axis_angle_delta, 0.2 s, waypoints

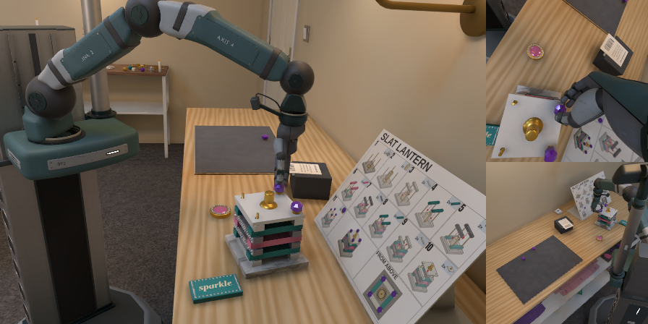R 557 330 160, 37 -47 -80, -49 63 -60, 22, tips 15 28 125, 22 65 125, 4 66 125. Base. Camera 1082 -292 545, -67 63 -39, 67 74 5

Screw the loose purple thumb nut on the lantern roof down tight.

position: -0.2 -0.5 0.0; rotation: 0.00 0.00 1.00 27.0; gripper: 2.2; thumb: 0.0 0.0 0.0; index: 0.0 0.0 0.0; middle: 0.0 0.1 0.0
base: 0.0 0.0 0.0
